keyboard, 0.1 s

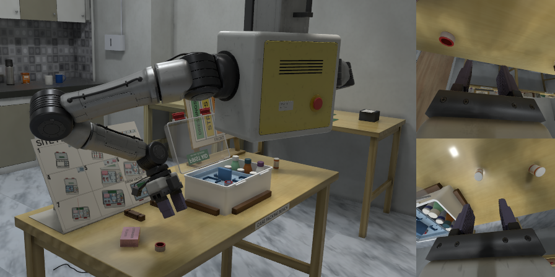R 221 410 1802, 0 100 -1, 72 0 69, 50. L -83 504 1197, 42 87 -27, 55 -1 84, 50. Base. Camera 588, 1 23 97, 100 -3 0

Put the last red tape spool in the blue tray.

L> a11 f6 s16 e1
